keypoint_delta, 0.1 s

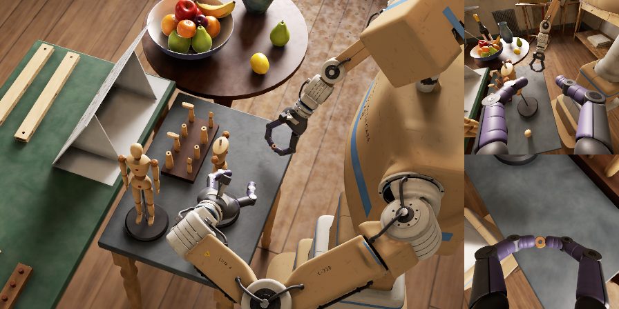R 171 1687 1193, -53 77 -36, -57 -1 82, 12, tips 0 -16 130, 0 12 130. L 56 1334 851, 43 41 80, 87 4 -48, 44, tips 0 30 146, 0 -30 147. Base. Camera 2464, 2 82 57, 100 -3 0

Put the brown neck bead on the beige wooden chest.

R489473505497483479506483456t500501500i500497499 L509544497461515522450517497t500500500i500500500 B500500500
